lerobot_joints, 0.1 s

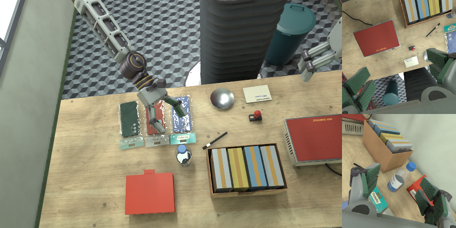R joints -53 97 23 117 -38 -1 -76, 584 -327 173, 74 48 -47, 62 -75 21, 86. L joints 107 30 -91 88 -76 98 -121, 584 85 396, 0 0 -100, 0 -100 0, 112. Torso joints 448. Camera 896 -257 897, -43 -9 -90, 5 99 -12
{"right_j1.pos": -52.5, "right_j2.pos": 97.1, "right_j3.pos": 22.6, "right_j4.pos": 116.9, "right_j5.pos": -37.8, "right_j6.pos": -1.2, "right_j7.pos": -75.9, "right_grip.pos": 77, "left_j1.pos": 107.0, "left_j2.pos": 30.4, "left_j3.pos": -90.9, "left_j4.pos": 88.1, "left_j5.pos": -75.7, "left_j6.pos": 98.1, "left_j7.pos": -121.4, "left_grip.pos": 100, "t1.pos": 447.6}

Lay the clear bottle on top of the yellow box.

{"right_j1.pos": -61.2, "right_j2.pos": 98.1, "right_j3.pos": 29.6, "right_j4.pos": 116.8, "right_j5.pos": -36.0, "right_j6.pos": -6.4, "right_j7.pos": -73.1, "right_grip.pos": 77, "left_j1.pos": 107.0, "left_j2.pos": 30.4, "left_j3.pos": -90.9, "left_j4.pos": 88.1, "left_j5.pos": -75.7, "left_j6.pos": 98.1, "left_j7.pos": -121.4, "left_grip.pos": 100, "t1.pos": 447.6}
